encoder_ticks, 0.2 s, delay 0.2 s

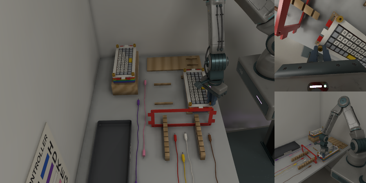R joints 35 43 55 142 -74 35 -124, 358 71 64, -1 -1 -100, 45 -89 0, 14. Torso joints 552. Base. Camera 739 930 980, -4 -73 -68, -99 12 -7
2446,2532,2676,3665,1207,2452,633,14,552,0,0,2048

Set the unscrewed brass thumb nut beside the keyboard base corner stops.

2457,2514,2687,3666,1238,2450,658,0,552,0,0,2048
